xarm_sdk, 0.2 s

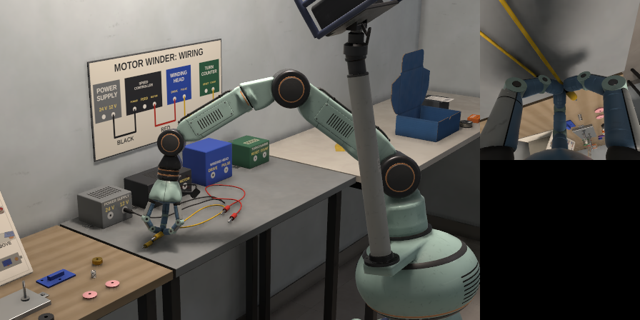R 416 457 841, -5 25 -97, -62 75 23, 2, tips 0 -3 132, 12 7 132, -9 5 132. Base. Camera -852 1686 1616, 60 -74 -31, -78 -63 0
arm.set_servo_cartesian([415.8, 457.1, 840.9, 166.6, 6.8, -142.2])
arm.set_gripper_position(14)
arm.move_thumb(0.0, -3.4, 131.9)
arm.move_index(11.6, 7.3, 132.4)
arm.move_middle(-9.1, 4.7, 131.9)
base.move(0.0, 0.0, 0.0)

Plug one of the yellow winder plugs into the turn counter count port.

arm.set_servo_cartesian([419.6, 438.3, 844.9, 166.6, 6.8, -144.7])
arm.set_gripper_position(0)
arm.move_thumb(0.0, 1.6, 128.3)
arm.move_index(2.6, 1.3, 126.3)
arm.move_middle(-1.2, 0.8, 126.5)
base.move(0.2, 0.0, 0.0)
